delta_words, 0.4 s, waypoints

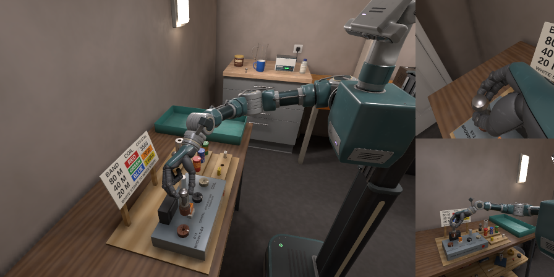R -68 464 443, 24 69 -68, -94 -2 -35, 24, tips 15 27 124, 23 66 125, 6 65 125, -10 42 56, -22 41 51. Base. Camera 668, 0 54 84, 100 0 0

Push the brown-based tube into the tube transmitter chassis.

R right 2 down 32 near 24 tipaway 0 close 15t501511497i499493498m500493498r500499500l500500500 B500500500
